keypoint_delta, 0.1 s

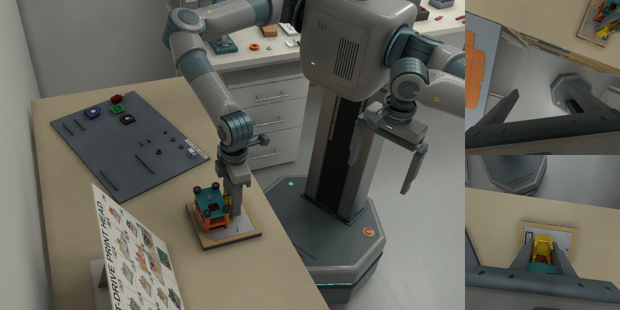R 39 994 938, 1 100 0, 33 0 -94, 48. L 375 793 859, 0 100 0, -74 0 67, 128. Base. Camera 1043, 3 66 75, 100 -4 0

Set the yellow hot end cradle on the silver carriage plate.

R500497501497500508502500492 L500500500500500500500499500 B500500500
